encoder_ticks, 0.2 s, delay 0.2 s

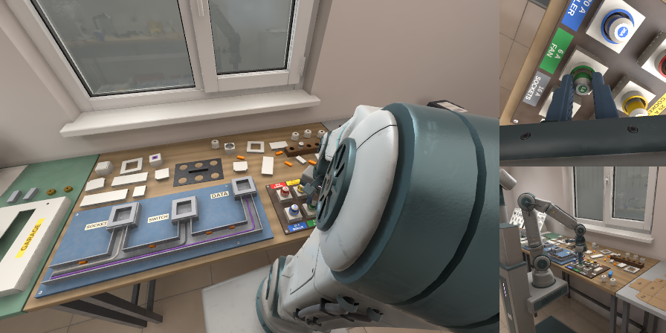R joints 32 -12 -8 139 -2 53 19, 254 -172 60, 0 0 -100, 85 53 0, 19. Torso joints 355. Base. Camera 0 125 550, 68 -22 -70, -31 -95 0
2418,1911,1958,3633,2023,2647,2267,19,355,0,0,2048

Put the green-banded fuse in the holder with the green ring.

2417,1912,1957,3635,2022,2646,2267,0,354,0,0,2048
